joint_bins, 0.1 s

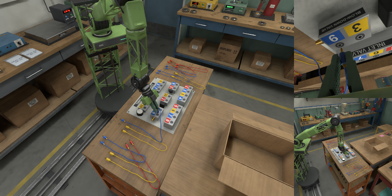R joints 2 58 118 -22 -33 5, 883 17 71, 57 19 -80, -28 96 3, 13. Torso joints 816. Base. Camera 1388 -382 883, -58 36 -73, 54 84 0

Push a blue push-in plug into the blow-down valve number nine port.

128 129 128 128 128 128 0 128 128 128 128
